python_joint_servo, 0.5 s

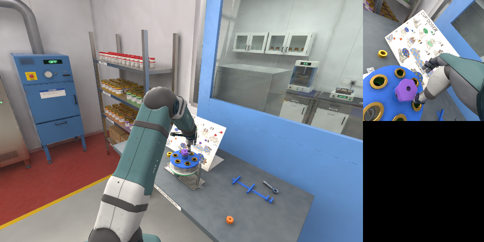R joints 32 35 95 6 0, 622 -340 180, 9 -6 -99, 84 -53 11, 77, tips 6 1 124, 21 93 125, 4 93 126. Torso joints 718. Base. Camera -208 -70 729, 89 -22 -40, -22 -97 5
arm.servo_j([0.567, 0.618, 1.658, 0.111, -0.001])
arm.gripper.move(0.077)
arm.move_thumb(0.006, 0.001, 0.124)
arm.move_index(0.021, 0.093, 0.125)
arm.move_middle(0.004, 0.093, 0.126)
torso.move(0.718)
base.move(0.000, 0.000, 0.000)

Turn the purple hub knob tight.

arm.servo_j([0.515, 0.601, 1.687, 0.107, 0.004])
arm.gripper.move(0.081)
arm.move_thumb(0.018, -0.002, 0.124)
arm.move_index(0.021, 0.094, 0.125)
arm.move_middle(0.004, 0.094, 0.126)
base.move(0.000, 0.000, 0.001)
